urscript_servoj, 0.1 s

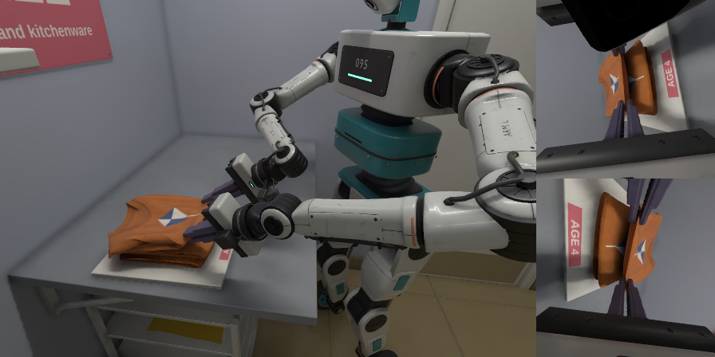R joints 65 -4 -95 81 14 -108 17, 547 -13 89, 72 -42 -56, 52 -21 83, 6. L joints 67 51 -92 96 -109 13 -74, 599 113 90, 58 -62 -52, -52 21 -83, 7. Torso joints 403. Base. Camera 590 619 503, -28 -83 -49, -95 31 1
servoj([1.1318, -0.0677, -1.6519, 1.4069, 0.2520, -1.8933, 0.2911]) # right
rq_move(243) # right
servoj([1.1677, 0.8914, -1.6061, 1.6675, -1.9057, 0.2313, -1.2909]) # left
rq_move(241) # left
set_torso([0.403])
set_base([0.000, 0.000, 0.0000])

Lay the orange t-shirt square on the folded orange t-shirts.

servoj([1.1139, -0.0764, -1.6532, 1.4177, 0.2492, -1.9079, 0.3045]) # right
servoj([1.1412, 0.9151, -1.5923, 1.6980, -1.9487, 0.2395, -1.2611]) # left
rq_move(243) # left
set_base([0.000, 0.000, -0.0002])
